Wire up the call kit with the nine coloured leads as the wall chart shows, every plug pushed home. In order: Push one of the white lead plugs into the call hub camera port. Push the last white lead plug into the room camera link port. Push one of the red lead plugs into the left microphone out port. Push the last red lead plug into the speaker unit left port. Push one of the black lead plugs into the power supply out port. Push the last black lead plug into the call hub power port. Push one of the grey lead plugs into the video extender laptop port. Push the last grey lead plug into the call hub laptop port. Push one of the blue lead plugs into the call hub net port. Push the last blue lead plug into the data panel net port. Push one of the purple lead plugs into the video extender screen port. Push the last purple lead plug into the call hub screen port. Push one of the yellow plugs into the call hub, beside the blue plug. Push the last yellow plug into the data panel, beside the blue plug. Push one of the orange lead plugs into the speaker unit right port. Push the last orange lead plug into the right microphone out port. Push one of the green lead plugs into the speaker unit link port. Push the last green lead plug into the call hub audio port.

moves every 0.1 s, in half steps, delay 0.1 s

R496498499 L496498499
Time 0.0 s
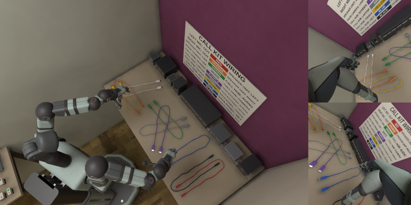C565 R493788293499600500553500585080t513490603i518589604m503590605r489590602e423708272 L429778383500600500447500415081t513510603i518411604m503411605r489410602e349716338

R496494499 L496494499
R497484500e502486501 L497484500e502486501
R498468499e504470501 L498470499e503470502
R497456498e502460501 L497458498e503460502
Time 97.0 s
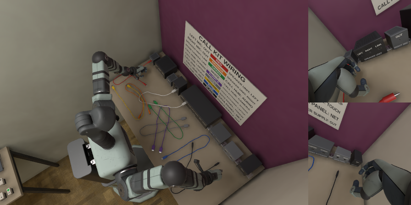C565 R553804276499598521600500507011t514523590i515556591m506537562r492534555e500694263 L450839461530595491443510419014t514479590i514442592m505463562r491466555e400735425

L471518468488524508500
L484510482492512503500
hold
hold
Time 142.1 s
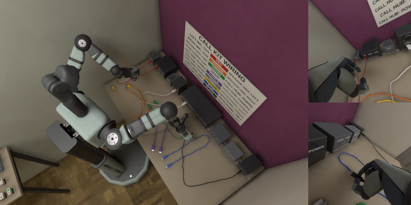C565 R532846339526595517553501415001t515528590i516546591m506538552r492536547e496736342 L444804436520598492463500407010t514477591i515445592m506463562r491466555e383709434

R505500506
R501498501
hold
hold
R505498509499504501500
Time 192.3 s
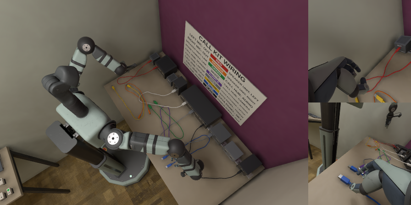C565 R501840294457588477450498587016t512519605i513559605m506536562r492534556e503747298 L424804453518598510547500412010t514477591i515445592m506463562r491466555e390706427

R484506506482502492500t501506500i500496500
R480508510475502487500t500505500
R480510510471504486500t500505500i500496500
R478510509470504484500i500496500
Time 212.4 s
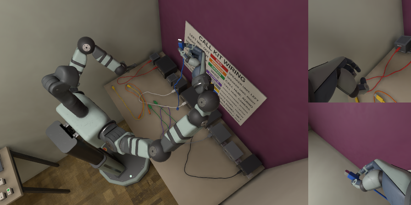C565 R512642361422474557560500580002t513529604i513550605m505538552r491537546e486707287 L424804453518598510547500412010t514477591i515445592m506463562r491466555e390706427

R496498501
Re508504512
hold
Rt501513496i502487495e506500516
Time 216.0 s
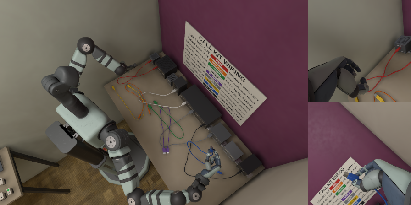C565 R543743292494484599600498506002t512529605i514548604m505538552r491537546e453773244 L424804453518598510547500412010t514477591i515445592m506463562r491466555e390707427

R464614489468482494500i504478489
R464614489468482494500t502524489i504480490
R464614489468482494500t501521491i503482492
R465614491468482494500t500519492i503483492
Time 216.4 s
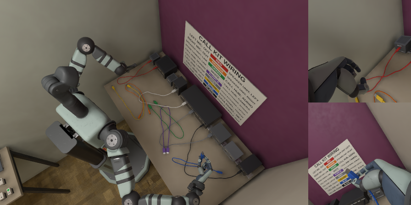C565 R535769289480508598598497520001t515530604i513549605m505538552r491537546e448767241 L424804453518598510547500412010t514477591i515445592m506463562r491466555e390707427

R465614491468480494500t500516494i502485494
R462614491466482492500t502519492i498481491
R459612491465484491500t506519492i496481490
R454610490462484488500t508518493i499481491
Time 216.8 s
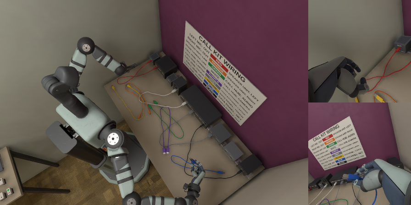C565 R527795287468532589594499534001t510530604i517549605m505538552r491537546e450760240 L424804453518598510547500412010t514477591i515445592m506463562r491466555e390707427

R448608490461484484500t509521491i502480490
R443606490459486481500t508525489i503478489e495488497
R441602491457486479500t506527487i504477488
R441600491460486479500
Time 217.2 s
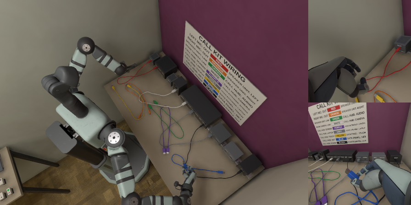C565 R516820284465560572589499545001t516529604i513549604m505538552r491537546e450755239 L424804453518598510547500412010t514477591i515445592m506463562r491466555e390707427

R447596491461488481500t502526488i505477488
R458582495468492483500t501526488
R467566500477494486500
R477552502484496491500t500521491i504481491
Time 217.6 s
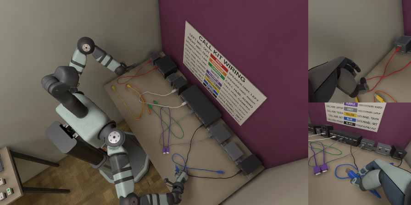C565 R505841282470581551585500552001t517530604i513549604m505538552r491537546e448754239 L424804453518598510547500412010t514477591i515445592m506463562r491466555e390707427

R484540503486500494500t498513495i502488495
R489530502490500495500t498511496i502490496
R493518501495500497500
R496508501
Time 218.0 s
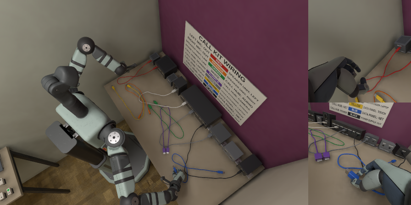C565 R502849282473586543585500553002t515529604i513550605m505538552r491537546e448757239 L424804453518598510547500412010t514477591i515445592m506463562r491466555e390707427

R496502501t499512496
hold
hold
hold
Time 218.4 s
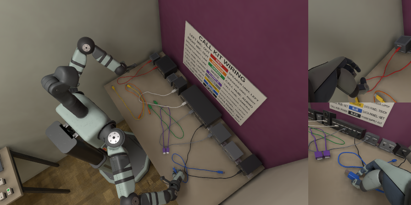C565 R502850282473586542585501553002t513529604i514549605m505538552r491537546e449757239 L424804453518598510547500412010t514477591i515445592m506463562r491466555e390707427

R497500500
R500504500
R500506500
R500506500
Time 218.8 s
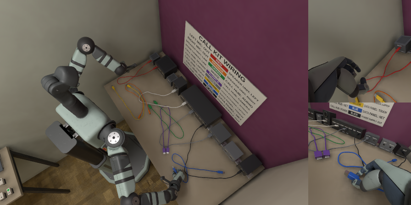C565 R503851282473586542585501553002t513529604i514549605m505538552r491537546e449758239 L424804453518598510547500412010t514477591i515445592m506463562r491466555e390707427

R500508500
R500508500
R500508500
R497498500t501515495i502486495
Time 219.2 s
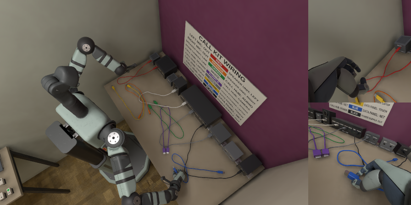C565 R503853282473586543585500553002t514529604i514549605m505538552r491537546e450759240 L424804453519598510547500412010t514477591i515445592m506463562r491466555e390707427

Rt500516494i502485494
hold
hold
hold
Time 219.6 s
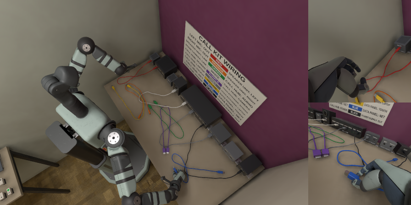C565 R503853282473586542585501553002t513529604i513549605m505538552r491537546e450759240 L424804453518598510547500412010t514477591i515445592m506463562r491466555e390707427

hold
Rt501512496i502489496
R497498500499500499500t501507498i501494498
R497498500497500497500t500501500i500499500
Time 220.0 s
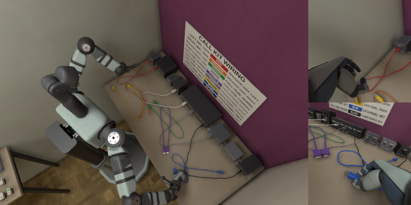C565 R503853282473586542585501553002t513529604i513549605m505538552r491537546e450759240 L424804453518598510547500412010t514477591i515445592m506463562r491466555e390707427

R497496500497500497500t500499500i500501500
R497496500497500497500
R497496500496500498500t500499500
R497496500496500498500i500501500
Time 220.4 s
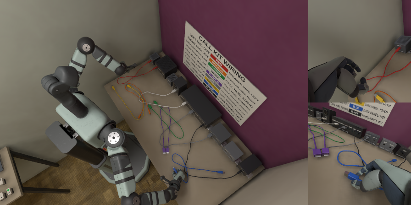C565 R503852282475588540585500553005t513527605i513551605m505538552r491537546e449758239 L424804453518598510547500412010t514477591i515445592m506463562r491466555e390707427

R497496500497500497500t500496500i499504500
R499496499497500497500i499505500
R500490494497500497500t500498500i500502500
R503480492t500496500i500504500m500499502r500499502
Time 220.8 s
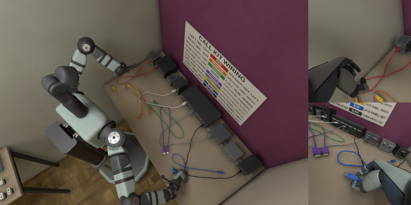C565 R503852282476589538585500553010t513524605i513555605m505538552r491537546e449757239 L424804453518598510547500412010t514477591i515445592m506463562r491466555e390707427

R505470488500500500500t500496500m500499505r500499504
R508458482503500503500r500499504
R510454481507500505500m500500505r500499505
R509456484507500505500i500501501m500500503r500499504
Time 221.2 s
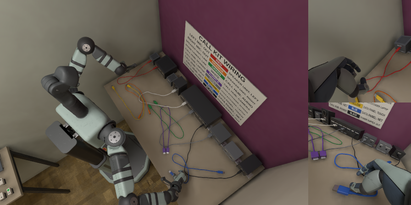C565 R505844278475589539585500553015t512520605i513558605m505537557r491535550e448753239 L424804453518598510547500412010t514477591i515445592m506463562r491466555e390707427

R506466486505500503500r501499504
R503480492504500502500m500500502
hold
Rm500500502r500500501
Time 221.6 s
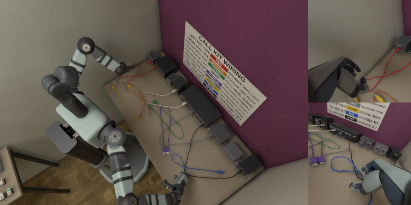C565 R507839276473587542585500553016t512520605i513559606m505537559r492534555e448749238 L424804453518598510547500412010t514477591i515445592m506463562r491466555e390707427

R497498500m500500502
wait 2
R512494505500490500500m500500501
R529488509500478500500
R551486516500462500500
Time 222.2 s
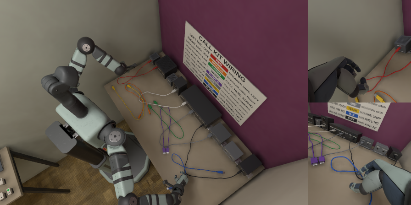C565 R508838276472587542583500555015t512520605i513559606m505537562r492534555e450749239 L424804453519598510547500412010t514477591i515445592m506463562r491466555e390707427

R565486522500448500500
R568488528500438500500
R556492527500438500500
R533494525500452500500
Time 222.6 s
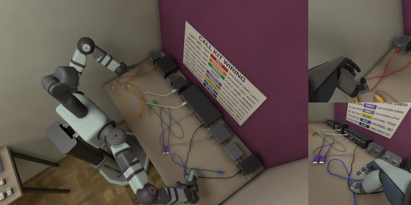C565 R521836280459586529558500581015t512520605i513559606m506537562r492534555e473749250 L424804453518598510547500412010t514477591i515445592m506463562r491466555e390707427

R510496518500466500500
R500502508500472500500
R499502511500474500500
R503500519501472499500
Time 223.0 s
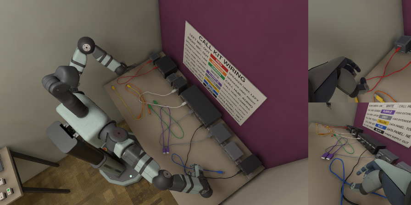C565 R526835283452586516531500595015t512520605i513559606m506537562r492534555e488754265 L424804453519598510547500412010t514477591i515445592m506463562r491466555e390706427

R500496527500458497500e546520585
R486498529499444499500e538510582
R473500530499440499500e526490560
R462506526499442499500e516474536
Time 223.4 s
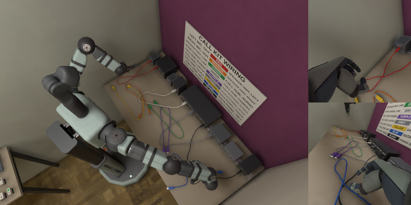C565 R525836287450586501501499600015t512520605i513559606m506537562r492534555e498759282 L424804453518598510547500412010t514477591i515445592m506463562r491466555e390706427

R463510519499454499500e509474522
R472508511500470500500e505484514
R483504505500486500500
R491500502
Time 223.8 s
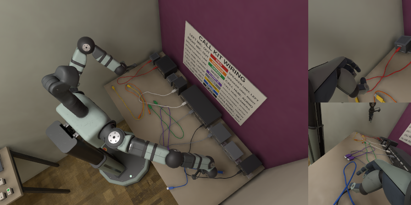C565 R519838291453587484467499595015t512520605i513559606m506537562r492534555e500754287 L424804453519598510547500412010t514477591i515445592m506463562r491466555e389706427

hold
R496498501500500500500
B500500499
B500500491
B499500475
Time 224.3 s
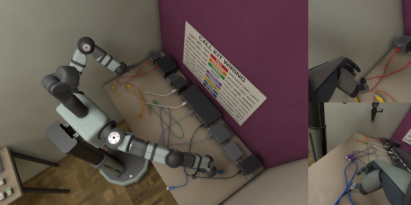C565 R518839292453587483466499594015t512520605i513559606m506537562r492534555e500753287 L424804453518598510547500412010t514477591i515445592m506463562r491466555e390706427

R497498497 B499500458
R497498494500500500500 B498500446
R497498497 B498499442
B498499446
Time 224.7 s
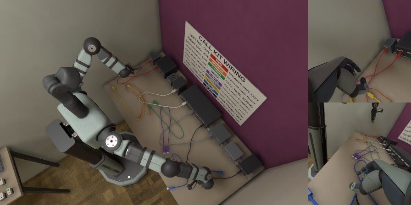C565 R512838276451587489476499597015t512520605i513559606m506537562r492534555e494754273 L437804447519598507537500407010t514477591i515445592m506463562r491466555e400706425

B499500457
B500500475
hold
hold
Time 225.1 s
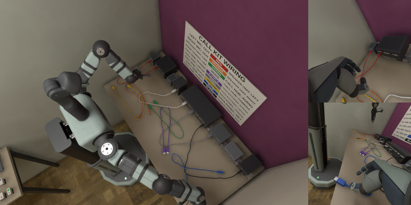C565 R504839258450587495489499599015t512520605i513559606m506537562r492534555e485753258 L451804437520598505524500403010t514477591i515445592m506463562r491466555e411706421

hold
hold
hold
R484512499
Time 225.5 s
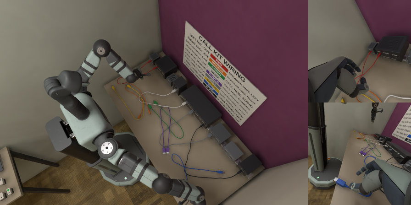C565 R504838259450587495489499599015t512520605i513559606m506537562r492534555e485754259 L451804438520598505525500403010t514477591i515445592m506463562r491466555e411706421

R471528500500498500500
R464542500
R462550498498498499500
R474544499
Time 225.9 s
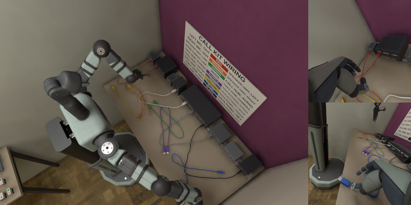C565 R499844258450586494488499599015t512520605i513559606m506537562r492534555e483756256 L451804438520598505524500403010t514477591i515445592m506463562r491466555e411706421

R487532501
R496518502
R499508502
R497502501
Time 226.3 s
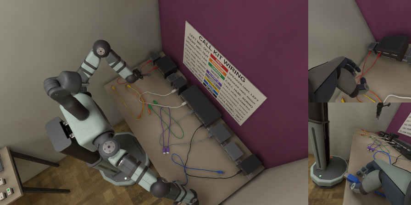C565 R496852258450587494488500599015t512520605i513559606m506537562r492534555e482760255 L451804438520598505525500403010t514477591i515445592m506463562r491466555e411706421

hold
Ri500500499
hold
Rt500502500i500497500
R496498499t499505500i499496500
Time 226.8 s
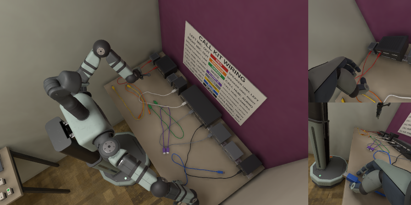C565 R497852258451587494488500599015t513520605i513559605m506537562r492534555e482760255 L451804438520598505525500403010t514477591i515445592m506463562r491466555e412706420

R494496501t499505500i500496500
Rt499505500i500495500
R497496501t500505500i501495500
Rt500505500i501495500
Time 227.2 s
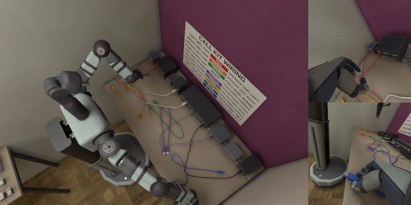C565 R496852258451587494488500599008t513524605i513554605m506537562r492534555e482760255 L451804438520598505525500403010t514477591i515445592m506463562r491466555e411706420

Rt500505500i501495500
Rt500505499i500495499
Rt501515494i502485494m500500498r500500498
Rt502524489i504477488m500500497
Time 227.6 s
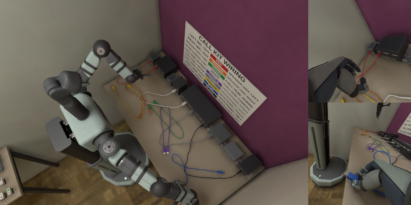C565 R496852258451587494488500599004t513527605i513551606m506537562r492534555e482760255 L451804438520598505525500403010t514477591i515445592m506463562r491466555e411706421

Rt503527487i505474486r500500497
Rt503527487m500500497
Rm500500497r500500498
Rr500500498
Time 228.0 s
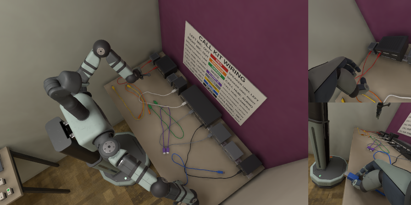C565 R496852258451587494488500599002t513528604i514550605m506537559r492534552e482760255 L451804438520598505525500403010t514477591i515445592m506463562r491466555e411706421

R497490501m500500497r500500498
R498480503
R502462508498506499500m500500498r500500498
R509444518496514499500t504526488m500500498r500500498
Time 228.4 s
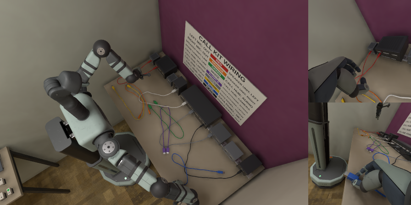C565 R497850258451587494488500599002t512529604i514550605m506537555r492534550e482758255 L451804438520598505525500403010t514477591i515445592m506463562r491466555e411706421

R522436542490528500500
R534438564483542503500
R542450580481552504500m500501498r500501499
R548460589479558505500
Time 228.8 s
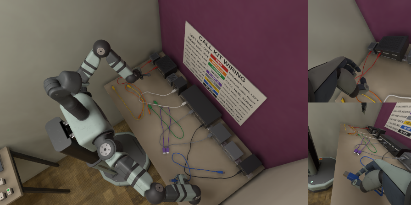C565 R503837269449586498512510599002t513529604i514550605m506537554r492534548e478751249 L451804438520598505525500403010t514477591i515445592m506463562r491466555e411706421

R552470591483562508500
R549480592484562509500
R545490589486564510500r500501499
R539496588489564509500
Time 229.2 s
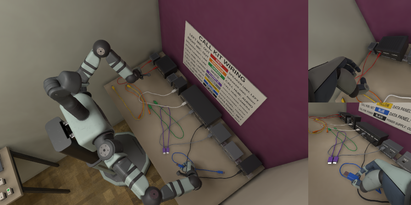C565 R514832289446583510553525581003t513529604i514550605m506538552r492535548e474750245 L451804438520598505525500403010t514477591i515445592m506463562r491466555e411706421

R534498584492566509500
R531498582495566507500
R525500577498566503500
R520498577499566502500
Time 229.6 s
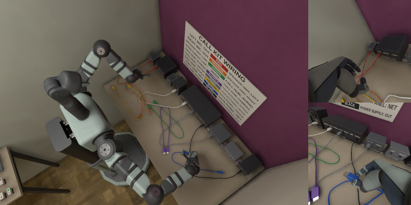C565 R523832308451582530583533545003t513529604i514550605m506538552r492536547e476749247 L451804438520598505525500403010t514477591i515445592m506463562r491466555e411706420

R514498572501566498500
R509498569502566497500
R504498566500566493500
R498500564498564489500
